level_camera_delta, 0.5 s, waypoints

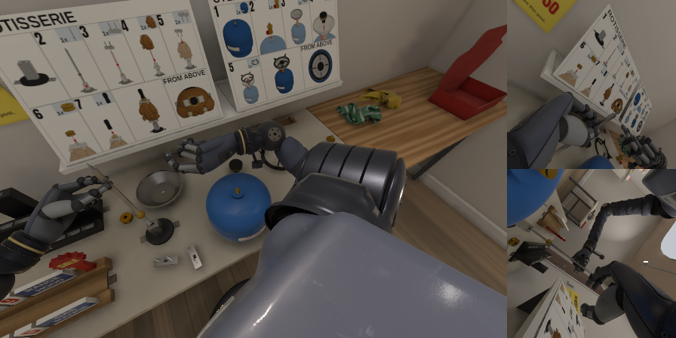R -177 340 311, -94 0 33, -33 0 -94, 34, tips 14 22 125, 24 71 125, 6 72 125, -10 40 66, -21 39 60. L -323 354 223, 86 3 51, 51 -2 -86, 1, tips 16 -38 124, 23 -53 126, 7 -54 125, -10 -43 56, -22 -42 50. Base. Head -55 53. Camera 653, 0 80 60, 100 0 0

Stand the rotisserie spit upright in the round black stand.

R500500500500500500501t500500500i500500500m500500500r500500500l500500500 L501509497502493500499t501482493i499511496m498508496r500500500l500500500 B500500500
